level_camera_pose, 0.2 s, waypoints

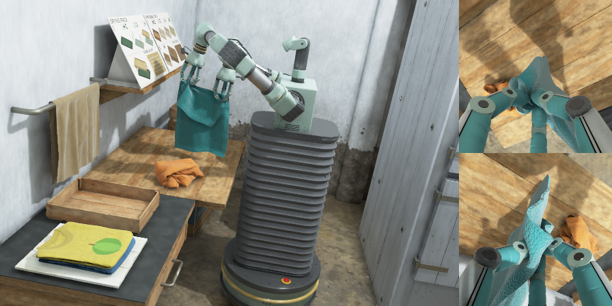R 13 465 1958, -13 99 2, -14 0 -99, 2, tips 0 -9 148, 8 5 148, -6 7 146. L -150 409 1981, -27 96 4, 14 -1 99, 7, tips 0 3 146, 7 -12 146, -15 -4 143. Base. Camera 1593, 4 35 94, 99 -11 0
R503616739487599502486500401002t500500500i500500500m500500500 L462602745473596504514499599007t500500500i500500500m500500500 B500500500

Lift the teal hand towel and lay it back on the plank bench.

R503621734480598503486500401036t500529481i465479468m530480472 L462607740474597504514500599022t500475482i473524476m528510482
